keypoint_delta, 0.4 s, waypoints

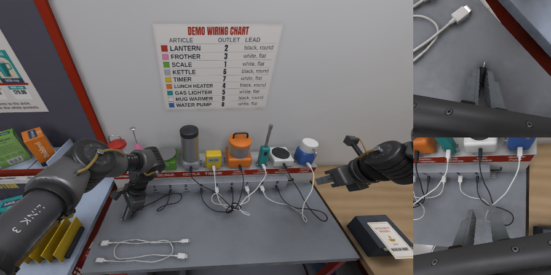R 383 447 381, -15 86 49, 96 0 29, 23. L -327 676 393, -40 87 -30, -60 0 80, 10. Base. Head -3 36. Camera 694, 0 59 81, 100 0 0

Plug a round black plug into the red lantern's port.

R500500500 L502457498503499499488499514 B500500500
